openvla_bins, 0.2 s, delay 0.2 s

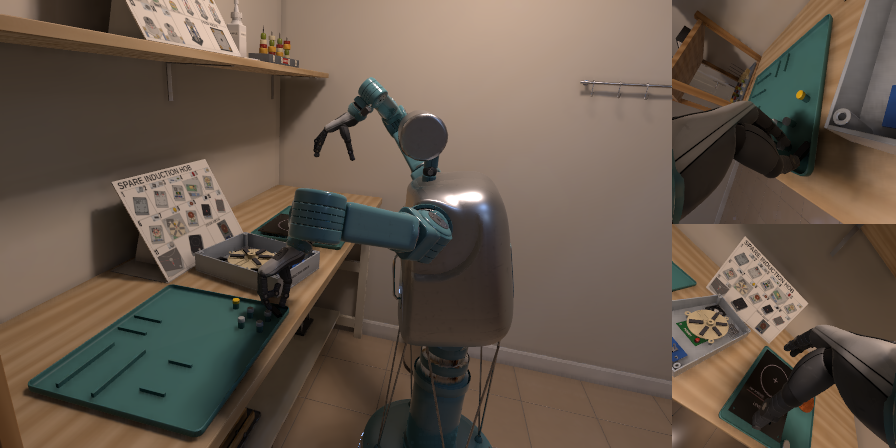R -5 -219 1267, -6 95 32, -96 -14 24, 96, tips 15 -12 123, 21 106 124, 4 106 125. L -145 190 957, 2 99 13, 84 -9 54, 9, tips 15 -30 124, 15 -64 125, 6 -44 74. Base. Camera 529, 6 -95 -32

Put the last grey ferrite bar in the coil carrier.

128 128 128 128 128 128 255 128 128 128 128 128 128 128 128 128 128 132 129 128 128 128 24 128 128 128 128 128 128 128 128 128 128 128 128
